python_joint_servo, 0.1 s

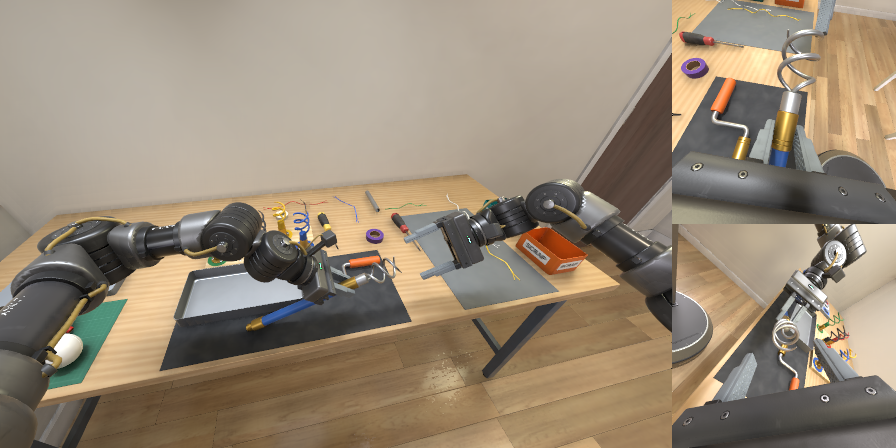R joints 74 42 -64 86 -67 42 163, 538 -147 194, -21 88 -43, 44 47 76, 80. L joints 78 32 -81 119 -51 -19 -91, 501 10 125, 27 -67 -69, -95 -28 -11, 27. Torso joints 680. Base. Camera 137 7 587, 79 6 -61, 8 -100 0
right.servo_j([1.295, 0.737, -1.121, 1.504, -1.167, 0.740, 2.849])
right.gripper.move(0.080)
left.servo_j([1.361, 0.556, -1.418, 2.081, -0.883, -0.336, -1.585])
left.gripper.move(0.027)
torso.move(0.680)
base.move(0.000, 0.000, 0.000)

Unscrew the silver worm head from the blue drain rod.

right.servo_j([1.292, 0.729, -1.121, 1.510, -1.162, 0.733, 2.846])
left.servo_j([1.362, 0.557, -1.417, 2.082, -0.883, -0.337, -1.582])
left.gripper.move(0.010)
